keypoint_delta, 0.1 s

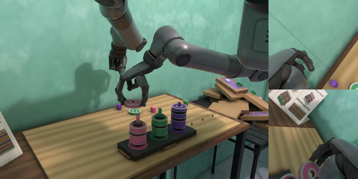R -6 267 710, 0 100 1, -95 0 30, 49, tips 17 11 123, 26 76 124, 6 77 125, -14 43 56. L -62 256 995, -1 100 0, 31 0 -95, 26, tips 17 -17 108, 27 -75 109, 6 -44 74, -13 -40 66. Camera 447, 0 31 95, 100 0 0

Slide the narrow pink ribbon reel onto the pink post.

R503502498485499503513499495t501514499i499494499m500491498r500500500 L500500500499500504502500496t500501500i499500500m500500499r500500500
